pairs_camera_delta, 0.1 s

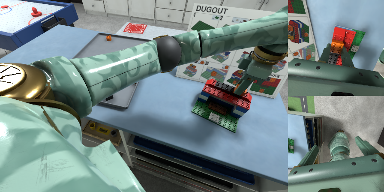R 360 244 -5, 0 63 78, 2 78 -63, 110. L 335 -29 464, 1 63 78, -55 66 -52, 30. Base. Head 50 51. Camera 445, 0 -63 -78

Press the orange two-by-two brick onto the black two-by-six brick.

R: position x=+1 y=-1 z=+1 rotation rx=-0.1 ry=+0.0 rz=+0.0 | L: position x=+0 y=+4 z=+6 rotation rx=-0.2 ry=-0.2 rz=+0.1 grip=-10 | base forward=+0 left=+0 turn_left=+0.0
